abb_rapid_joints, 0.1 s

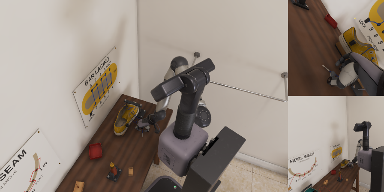R joints 123 29 15 140 -4 39 -54, 348 -75 21, 0 0 -100, 81 58 0, 11, tips 14 23 90, 14 56 91, 6 37 62, -8 34 55. Torso joints 745. Base. Camera -161 426 1098, 48 -49 -73, -71 -71 0
MoveAbsJ [123.2,28.6,15.0,139.7,-3.9,38.6,-53.8], vmax, fine, tool0;
g_MoveTo 11.3;
Set_thumb [14.1,22.7,90.5];
Set_index [14.4,56.2,91.2];
Set_middle [5.7,36.9,62.0];
Set_ring [-8.4,33.9,55.3];
Set_torso [745.2];
Set_base [0.0,0.0,0.0];

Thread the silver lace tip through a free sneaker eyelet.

MoveAbsJ [119.2,28.3,15.7,137.9,-5.6,40.2,-53.6], vmax, fine, tool0;
g_MoveTo 6.5;
Set_thumb [14.6,25.5,89.5];
Set_index [14.9,53.5,90.2];
Set_middle [5.7,36.9,62.1];
Set_ring [-8.4,34.0,55.4];
Set_base [-0.2,-0.1,0.0];
